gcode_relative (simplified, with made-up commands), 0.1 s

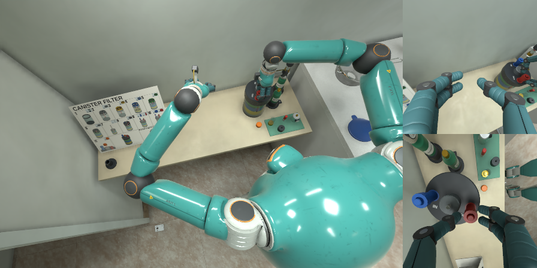R 478 -78 230, 0 0 -100, -97 23 0, 30, tips 0 -24 146, 12 23 146, -12 23 147. L 522 178 367, 65 -36 -67, -49 -87 0, 25, tips 0 22 145, 12 -20 146, -12 -20 147. Base. Camera 73 285 988, 38 -5 -93, -33 -94 -8

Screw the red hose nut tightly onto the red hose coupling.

T1 G91 G1 X0.0 Y0.0 Z0.0 A0.1 B0.0 C11.6 S29.9
T2 G91 G1 X0.0 Y0.0 Z0.0 A0.0 B0.0 C0.0 S25.1
